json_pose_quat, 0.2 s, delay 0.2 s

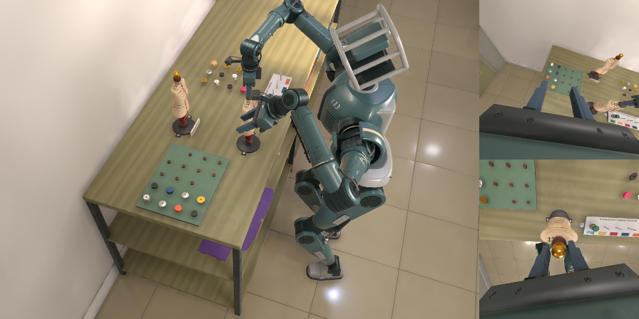R 435 -114 324, 0 0 -100, 2 -100 0, 36. L 434 257 531, 72 -13 -68, -17 -98 0, 44. Base. Camera 364 1243 1585, 5 -62 -78, -100 -8 0
{"right": {"position": [0.435, -0.114, 0.324], "rotation": [0.000, 1.000, 0.009, 0.001], "gripper": 0.036}, "left": {"position": [0.434, 0.257, 0.531], "rotation": [0.036, 0.913, -0.080, 0.398], "gripper": 0.044}, "base": [0.000, 0.000, 0.000]}

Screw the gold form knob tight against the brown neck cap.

{"right": {"position": [0.435, -0.114, 0.323], "rotation": [-0.001, 0.894, 0.448, 0.001]}}
